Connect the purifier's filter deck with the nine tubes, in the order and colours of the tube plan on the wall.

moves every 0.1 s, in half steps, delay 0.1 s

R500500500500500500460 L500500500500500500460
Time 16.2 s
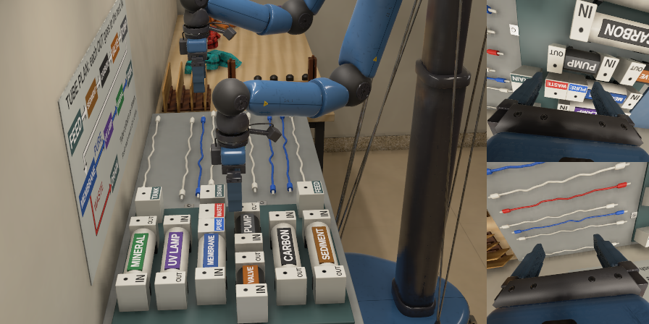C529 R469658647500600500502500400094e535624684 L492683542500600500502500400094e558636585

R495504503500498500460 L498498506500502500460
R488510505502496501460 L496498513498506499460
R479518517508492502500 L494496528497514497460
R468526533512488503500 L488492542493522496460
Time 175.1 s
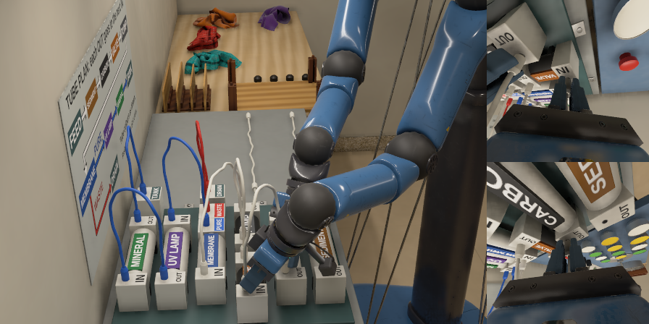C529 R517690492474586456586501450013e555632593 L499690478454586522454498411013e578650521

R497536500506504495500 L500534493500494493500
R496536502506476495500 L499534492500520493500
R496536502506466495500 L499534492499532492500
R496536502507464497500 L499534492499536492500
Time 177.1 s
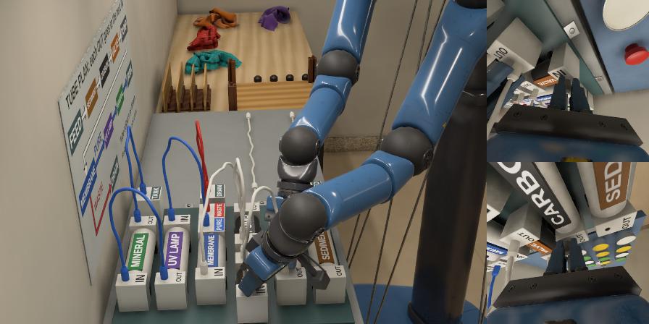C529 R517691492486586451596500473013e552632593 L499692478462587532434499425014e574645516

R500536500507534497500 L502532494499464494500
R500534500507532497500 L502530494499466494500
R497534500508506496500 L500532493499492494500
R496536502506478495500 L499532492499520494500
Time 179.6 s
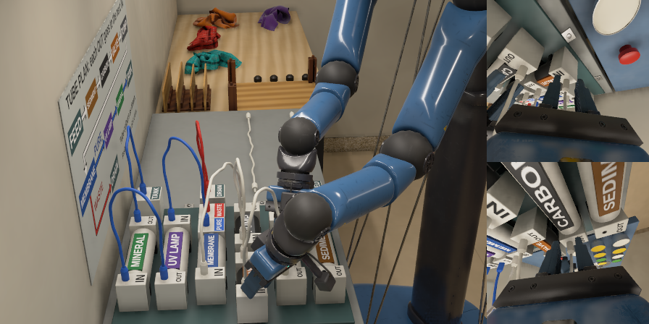C529 R518687500486587453597503477029e555644604 L503688473465587534430499429029e576644514

R493474590516498519500 L538482480483512493500
R486480596521498519500 L538488488478514489500
R481486597522498518500 L537492497475514490500
R475492598520500517500 L538494502476514493500
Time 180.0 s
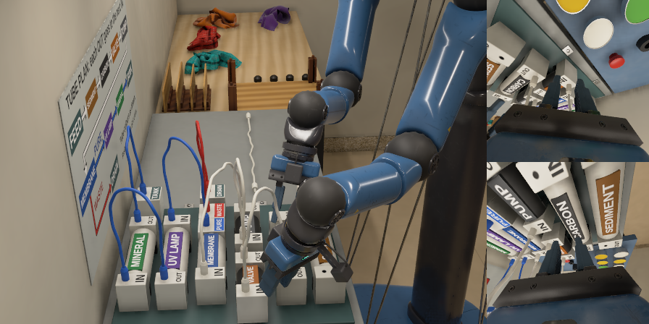C529 R516681520475590464596519480029e559653614 L512684470473593524424494436029e578647516

R472496598520500517500 L539496508476514493500
R470500599521498515500 L537496509473512493500
R470502599521498512500 L535498510473512493500
R468504597522500511500 L532500513473512496500
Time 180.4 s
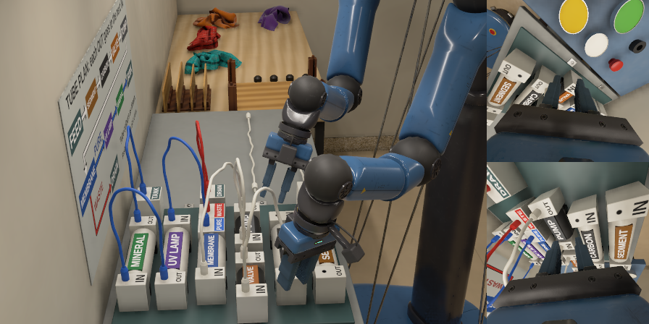C529 R511680539466591475594531484029e560657622 L519683471478597509418487445029e582652522

R466506596523500509500 L530500514474512499500
R466506596523500509500 L528498515474512499500
R466508596523500509500 L526496516473510500500
R464510597523498509500 L525494517472508502500
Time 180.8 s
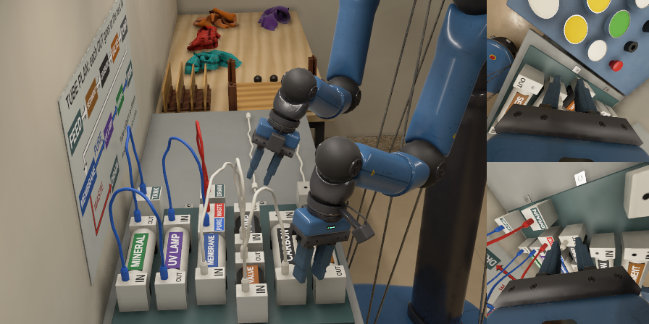C529 R504681561459591490591540490029e561662631 L526682474480598491413478456029e588659532

R463510594524498507500 L523492519472508502500
R464510592525500506500 L518490523472508505500
R464510592527500504500 L514488525473508508500
R464512592527500504500 L512484528473508510500
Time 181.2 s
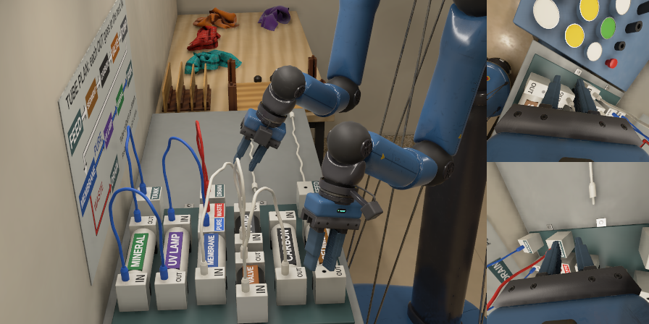C529 R496684582455589505589546499029e562664639 L531681478477593471411467468029e596664543

R463512594527500504500 L509478536475506512500
R463512594528502502500 L502472546476504513500
R463512594527502500500 L492468556478504514500
R463512591528502498500 L483464562481504513500
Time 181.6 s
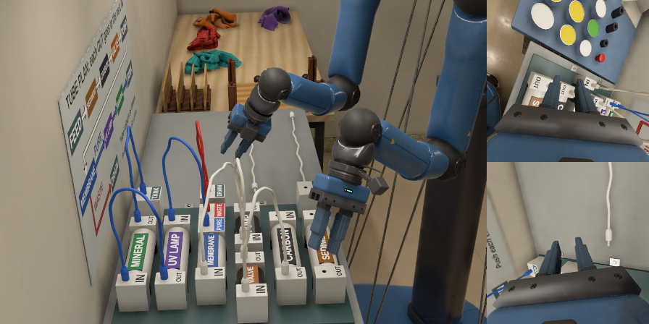C529 R487686603453585523588547509029e563666646 L533676486467583454413455480029e607668554

R463514591530502496500 L475464566486502510500
R461514590530502496500 L472466568491500506500
R461514590531502495500 L468468570495500507500
R463514591530502492500 L465468571
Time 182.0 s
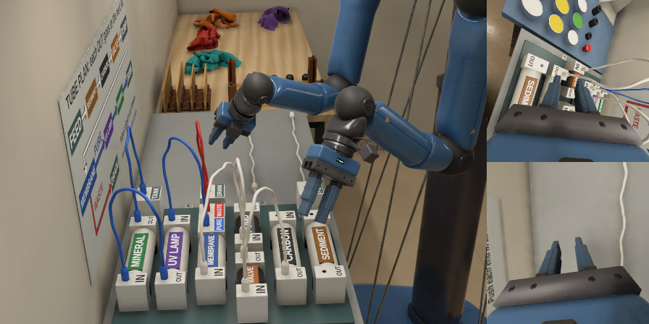C529 R478690626456578544590540518029e562666650 L527667503460574445417445487029e612668560

R463512591529504491500 L463470569
R460512592529504491500 L463474569500502500500
R461514590530504489500 L462476571
R461514590529504486500 L462476571500500500500
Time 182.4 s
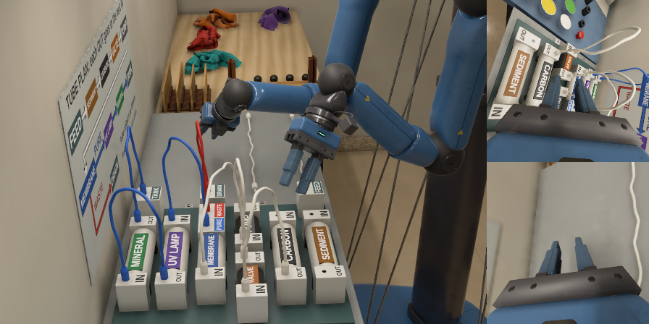C529 R470692644462571560593530523029e559666651 L520661517459573445418444488029e606668560

R461514590528506485500 L462476571
R463514591526508484500 L462478571
R462512588523506485500 L460482570
R464512582522506486500 L463482567
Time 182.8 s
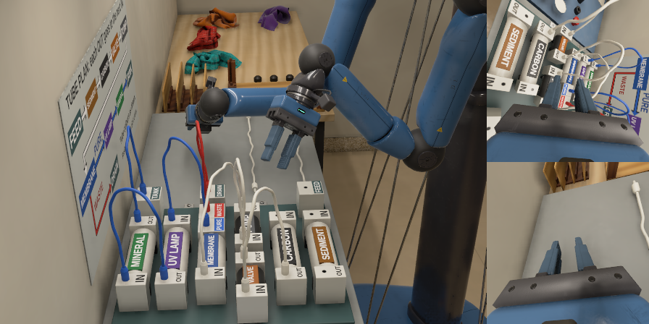C529 R461696667475559577597511523029e549663651 L510655535459572445418444488029e593666563

R470510567518506488500 L472484554
R479506547511504491500 L481490538
R490502525506502495500 L491496520
R497498508 L498498506
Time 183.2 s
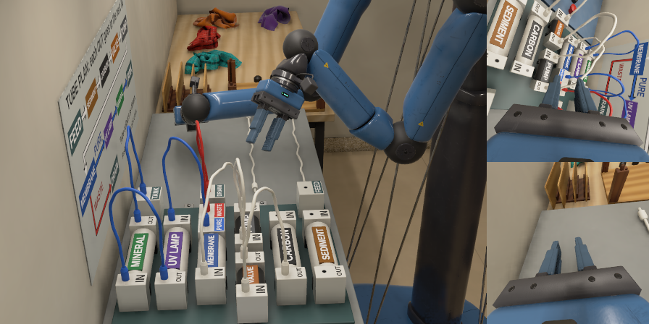C529 R455698681483551584598500520029e542661652 L504653545459572445418444488029e587664567

hold
hold
hold
hold
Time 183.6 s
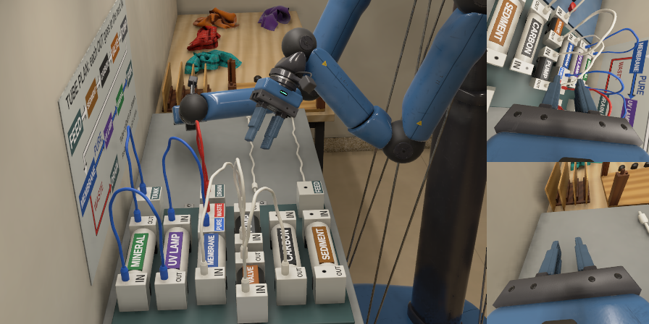C529 R455698681483551584598500520029e542661652 L505653546459573445418444488029e587664567

B500500499
R500500500 B494504494
B482511485
B470518475
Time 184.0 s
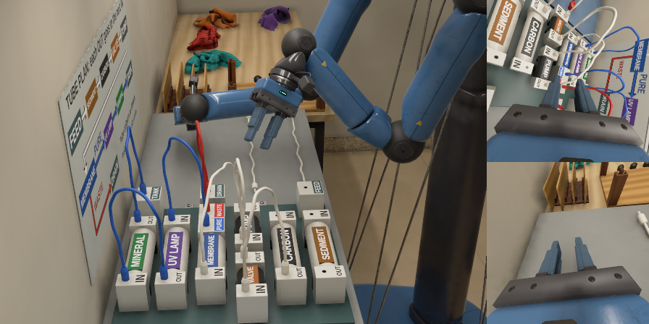C529 R457699683484551585598499519029e543661653 L504653547458573446417445489029e587664567

B461523468
B457526465
B458526466
L498500499 B464522470
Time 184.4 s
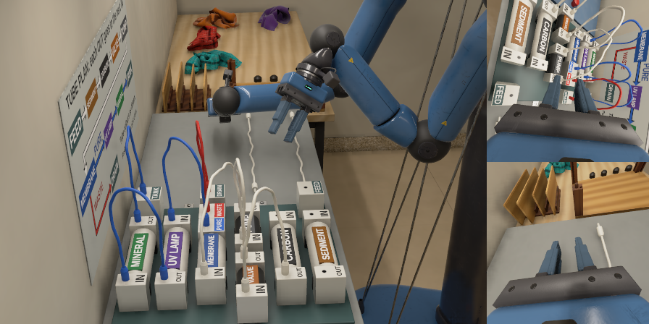C529 R490698695493551586600500507029e571661656 L522652555452572450417444498029e605664565

B473517476
B485510485
hold
hold
